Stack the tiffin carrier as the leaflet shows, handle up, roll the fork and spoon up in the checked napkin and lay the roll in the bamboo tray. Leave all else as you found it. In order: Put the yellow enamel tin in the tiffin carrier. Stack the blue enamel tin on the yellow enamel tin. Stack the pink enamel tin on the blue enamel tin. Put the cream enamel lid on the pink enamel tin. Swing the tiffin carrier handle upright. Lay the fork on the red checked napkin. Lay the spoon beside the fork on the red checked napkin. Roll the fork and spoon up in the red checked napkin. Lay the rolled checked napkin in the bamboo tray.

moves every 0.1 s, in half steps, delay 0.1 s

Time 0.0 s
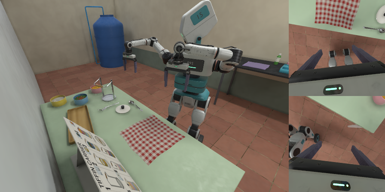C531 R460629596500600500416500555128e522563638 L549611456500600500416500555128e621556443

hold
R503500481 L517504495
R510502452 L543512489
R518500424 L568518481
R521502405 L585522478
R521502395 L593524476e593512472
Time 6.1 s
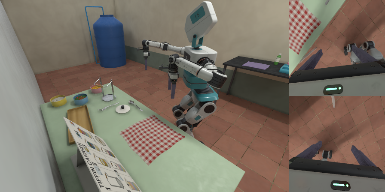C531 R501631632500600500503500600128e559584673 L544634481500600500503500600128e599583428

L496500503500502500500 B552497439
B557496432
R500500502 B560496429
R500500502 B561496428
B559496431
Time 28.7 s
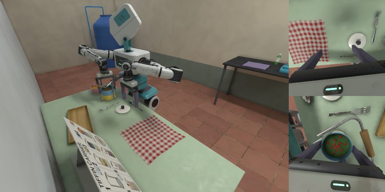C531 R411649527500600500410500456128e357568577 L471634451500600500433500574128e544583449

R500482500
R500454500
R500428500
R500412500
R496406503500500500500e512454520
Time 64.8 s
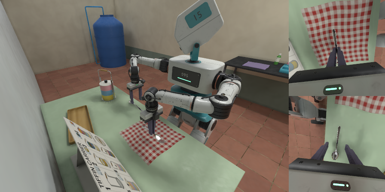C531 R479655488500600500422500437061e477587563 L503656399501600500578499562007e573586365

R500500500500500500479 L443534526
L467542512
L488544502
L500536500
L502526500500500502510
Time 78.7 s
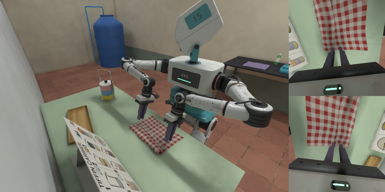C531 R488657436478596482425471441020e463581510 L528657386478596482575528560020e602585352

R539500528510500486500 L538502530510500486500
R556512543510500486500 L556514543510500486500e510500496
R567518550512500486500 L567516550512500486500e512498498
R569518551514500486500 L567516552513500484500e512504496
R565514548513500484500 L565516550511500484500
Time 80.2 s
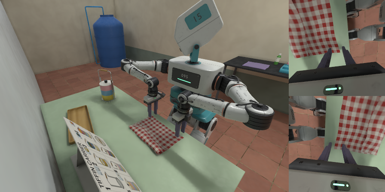C531 R510665452500600500421500438044e463584509 L550664403501600500578499562044e603587351

R496524499500498500500 L496524499
R500522498500500500489 L500522500500500502489
R498512498 L500512498
R498508500502500500478 L498506498500500500478
R495506497 L495504497
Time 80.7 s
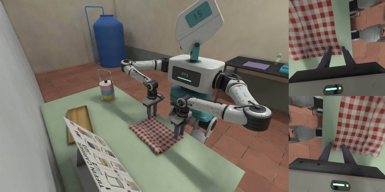C531 R509669451500600500421499438044e462586508 L549669403499600500579501562044e602589351

R495506497502500498475 L495504495502500498467
R496506499 L497504496
R496506501502500498494 L497506496502500500494
R494508499500500500495 L495506495500500500495
R493508497500500500500 L495506495500500500495
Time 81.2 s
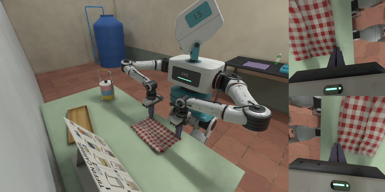C531 R508668450500600500422500438003e462586508 L547669402500600500579500562003e602589351

R493506497 L495506495
R493508497 L495506495
hold
hold
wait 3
R493480497502500498500 L495480495502500498500
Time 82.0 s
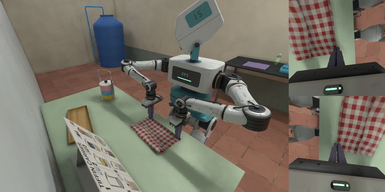C531 R507668449500600500422500438003e462586508 L546669401499600500579500562002e602589351

R487454492 L488452490
R482434487502500498495 L483432485502500498500
R477428484504500497500 L479426481501500496500
R467430475503500495500 L469430475503500495500
R460438468503500495500 L460438468503500495500
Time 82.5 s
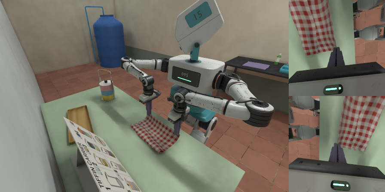C531 R503656447502600502422502438002e463580509 L543655398502600502578498562002e601583352

R453448463504500497500 L453448461501500496500e477472510
R448458458e507480479 L448458456502500498500e472476513
R442466455502500498500e508482474 L444468455502500498500
R439474453504500497500 L441474453502500498500
R437486452 L439484449502500498500
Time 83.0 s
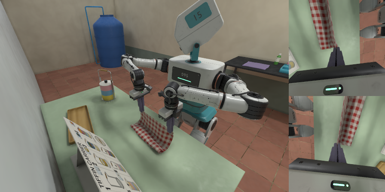C531 R489642436506600504422507438002e464575505 L529642387505600505578493562002e595577355

R437496450502500500500 L436494448502500498500
R437508450502500498500 L439510449500500498500
R439522451502500498500 L439522451500500498500
R442532455502500500500e514516451 L441534453500500498500e446514529
R444540457502500500500e518518448 L444540455500500498500e443518534
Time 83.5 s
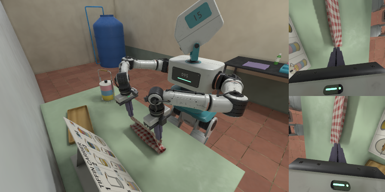C531 R472641423510599507422512438002e467577493 L512641374509599508578488561002e581579361

R446550458e519526446 L448548458500500498500e442526538
R453558461500500500500 L453558461500500498500e443534544
R462568470500500500500 L462568468500500500500e452540540
R472572478 L472574476e461540535
R479566485 L481568483e469536532
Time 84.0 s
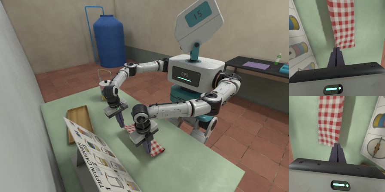C531 R459655412512599509423515438002e472584478 L499655363511599510578485561002e565587372

R484548489500500502518 L486548488498500500518
R493526495 L493524493
R498510498
L500502500
hold
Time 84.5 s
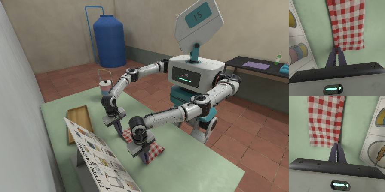C531 R456666410511599509423514438014e475591473 L496666361511599509578486561020e559593379

hold
R498496498 L498498498
R490482491496500503500 L488482492497500505500
R484468487493500507500 L482468487493500507500
R488462490493502507500 L488462488493500507500
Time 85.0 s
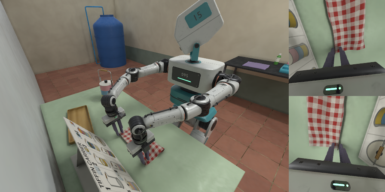C531 R455664409510599508423513438020e475590473 L495665360510599508578488561020e559592379

R499464494495500505540 L497464496497500507500
R521466494497500505540 L526474496499500504500
R545466490499500504540 L556484497498500502500
R569466486498500502540 L583484496e597480423
R586470483498500502540e503474504 L597482498500500500500e606480430
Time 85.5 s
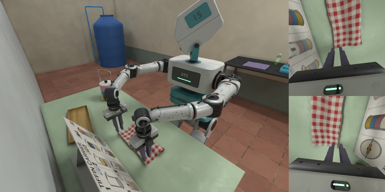C531 R458654406504600504422506438020e473584477 L499656358505600504579494561020e570587368

R594484482498500502540e506478497 L603480497500500500500e610484443
R596502482498500502524e509488490 L605480497500500502500e606486454
R592520482498500502500 L605482497e606488464
R584530484498500502500 L605482497500500500500e603490475
R565532487498500500500 L605482497e601494483
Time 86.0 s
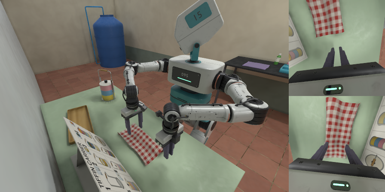C531 R483652401501600502422502438083e475580475 L527651357502600502579497562020e600582352

R543528493498500500500 L605482497500500500500e602498491
R522514496 L603480495e603498499
R508504499 L605482497500500500500e603500507
L603484497
L597484496500500500500
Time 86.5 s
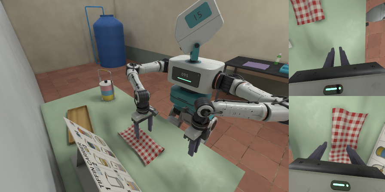C531 R494658399500600500421500438084e477582472 L555646356500600501579500562020e630581350

L578486495
L554490497500500498500
L528494499
hold
hold
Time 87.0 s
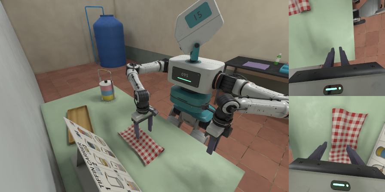C531 R494658399500600500421500438084e476582472 L574642355500600500579500562020e648583355

hold
R503516506
R504532510
R504536510
R503532506
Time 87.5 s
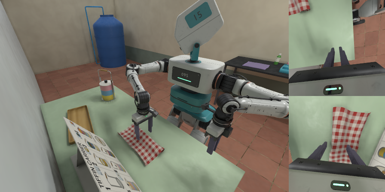C531 R494661400500600500422500438084e476584472 L574642355500600500579500562020e648583355

R500530502
R500528500
R500516500
R500506500
hold
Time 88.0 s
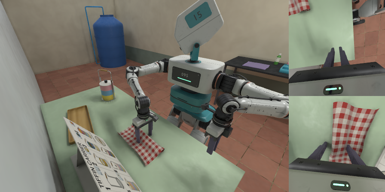C531 R494668401500600500421500438083e476588472 L574642355500600500579500562020e648583355

R500502500500500500493
hold
hold
R500502500500500498493
R500502500500500498493
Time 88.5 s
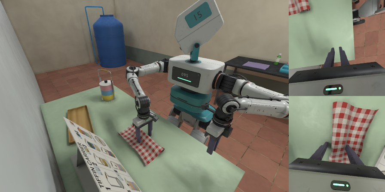C531 R494669401499600500421500438076e476588472 L574642355500600500579500562020e648583355

R500502502500500500493
R502502502502500500493
R500502500502500500493
R500502500500500500493
R500502500500500500493
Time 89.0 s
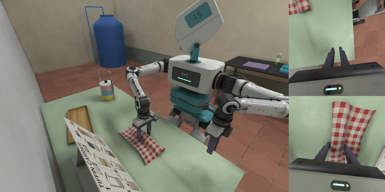C531 R494669401500600500421500438059e476588472 L574642355500600500579500562020e648583355

R500502500500500498493
R500502502502500498493
R502502502502500500493
R502502500500500500493
R500502500500500500493
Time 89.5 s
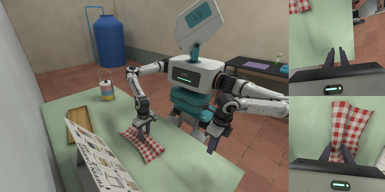C531 R494668401500600500421500438042e476588472 L574642355500600500579500562020e648583355

R500502500500500500493
R500502500500500500493
R500502500500500500493
R500502500500500500493
R500502502502500500493
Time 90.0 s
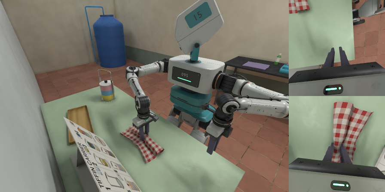C531 R494669401500600500421499438025e475588473 L574642355500600500579500562020e648583355

R500502502502500498493
R500502500500500498493
R500502500500500500494
hold
hold
